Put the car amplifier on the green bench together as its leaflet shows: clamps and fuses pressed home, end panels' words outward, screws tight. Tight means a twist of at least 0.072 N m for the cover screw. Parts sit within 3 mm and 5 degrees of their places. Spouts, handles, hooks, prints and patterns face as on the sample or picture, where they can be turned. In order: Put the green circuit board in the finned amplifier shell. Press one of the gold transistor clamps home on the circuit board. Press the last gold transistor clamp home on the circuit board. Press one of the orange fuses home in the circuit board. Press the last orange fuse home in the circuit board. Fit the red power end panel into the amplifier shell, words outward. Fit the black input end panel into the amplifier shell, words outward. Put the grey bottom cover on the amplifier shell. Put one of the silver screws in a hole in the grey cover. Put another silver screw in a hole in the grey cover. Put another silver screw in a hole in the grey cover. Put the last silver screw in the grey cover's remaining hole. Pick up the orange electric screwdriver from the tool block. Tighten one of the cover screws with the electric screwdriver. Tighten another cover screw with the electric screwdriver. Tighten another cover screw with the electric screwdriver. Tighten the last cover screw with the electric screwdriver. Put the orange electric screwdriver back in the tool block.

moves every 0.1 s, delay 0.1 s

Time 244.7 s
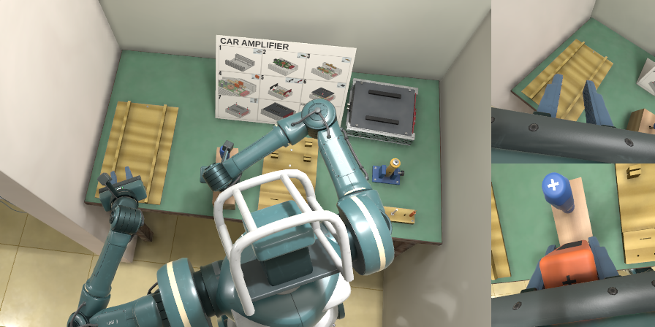C569 R474848368501593538600500496042e539783382 L404816359471557577594500535030e393822257

R501499499
hold
hold
R500498500
R500493500
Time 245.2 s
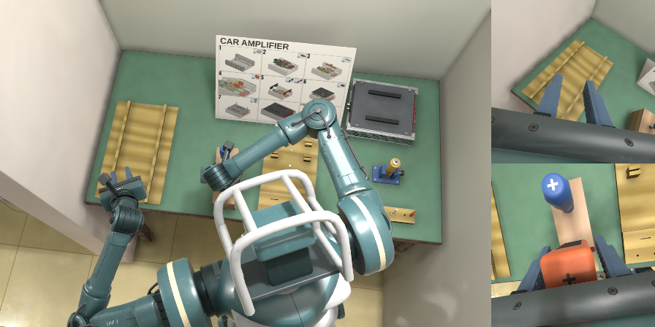C569 R474847368501593538600500496058e539783382 L404816359471557577594500535030e393822257

R500486500
R500478500
R500469501
R500463501
R500464500
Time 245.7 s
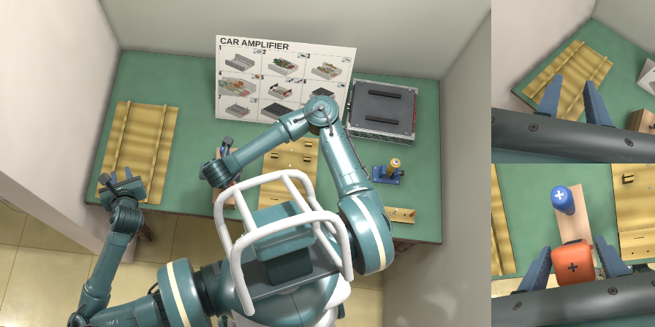C569 R474838368501593538600500496058e540778383 L404816359471557577594500535030e393822257

R499467500
R500474500
R500482500e501486499
R500490500e502491500
hold
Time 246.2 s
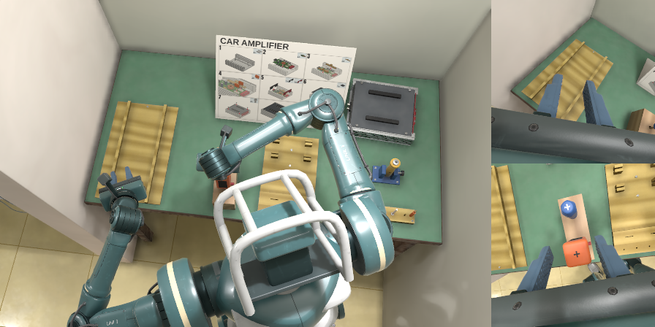C569 R474822368501593538600500496058e540769383 L404816359471557577594500535030e393822257

hold
hold
hold
R500500500
hold
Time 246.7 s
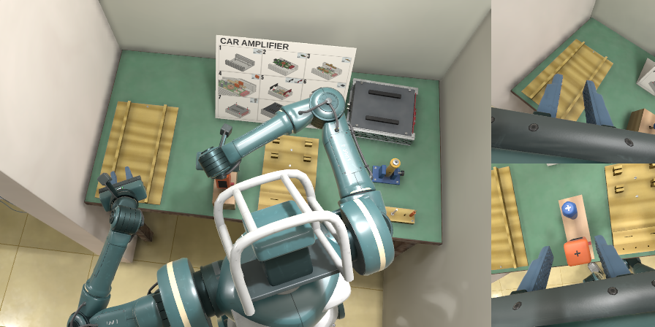C569 R474821368501593538600500496058e540768383 L404816359471557577594500535030e393822257

hold
hold
hold
hold
hold
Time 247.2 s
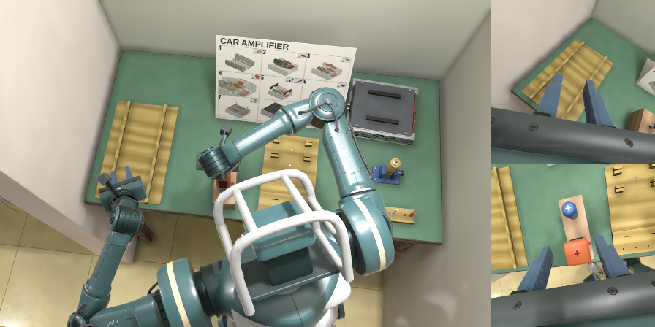C569 R474821368501593538600500496058e540768383 L404816359471557577594500535030e393822257

done
